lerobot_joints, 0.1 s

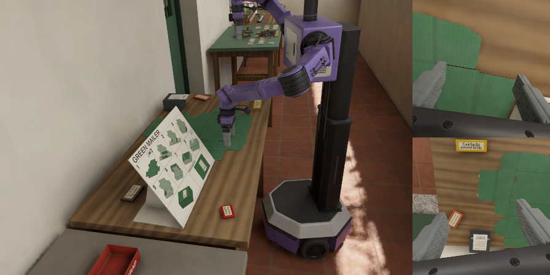R joints 150 61 62 123 -12 -121 99, 360 -224 423, 0 0 -100, 0 100 0, 94. L joints 81 60 76 107 -77 -83 59, 458 260 72, -1 -1 -100, 25 97 -1, 94. Torso joints 818. Base. Camera 516 1535 781, 3 -88 -48, -100 1 -8
{"right_j1.pos": 150.4, "right_j2.pos": 61.4, "right_j3.pos": 61.9, "right_j4.pos": 123.0, "right_j5.pos": -11.7, "right_j6.pos": -121.5, "right_j7.pos": 98.9, "right_grip.pos": 100, "left_j1.pos": 80.9, "left_j2.pos": 59.9, "left_j3.pos": 75.7, "left_j4.pos": 107.1, "left_j5.pos": -76.6, "left_j6.pos": -83.4, "left_j7.pos": 58.8, "left_grip.pos": 100, "t1.pos": 817.8, "forward.pos": 0.0, "left.pos": 0.0, "turn_left.pos": 0.0}

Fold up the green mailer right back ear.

{"right_j1.pos": 150.4, "right_j2.pos": 61.4, "right_j3.pos": 61.9, "right_j4.pos": 123.0, "right_j5.pos": -11.7, "right_j6.pos": -121.5, "right_j7.pos": 98.9, "right_grip.pos": 100, "left_j1.pos": 80.2, "left_j2.pos": 60.6, "left_j3.pos": 76.2, "left_j4.pos": 107.4, "left_j5.pos": -77.6, "left_j6.pos": -83.4, "left_j7.pos": 58.9, "left_grip.pos": 100, "t1.pos": 817.7, "forward.pos": 0.0, "left.pos": 0.0, "turn_left.pos": 0.0}
